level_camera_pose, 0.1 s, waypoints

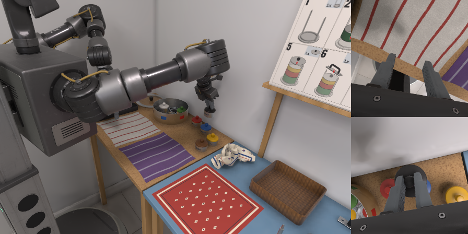R 201 471 962, 36 89 28, 61 0 -79, 16. L -279 510 895, 5 100 7, 80 0 -60, 46. Base. Camera 1418, 2 49 87, 100 -5 0
R550618490536589528561500421016 L430628474505600507580500440046 B500500500

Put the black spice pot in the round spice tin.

R533618509535589528562500422000
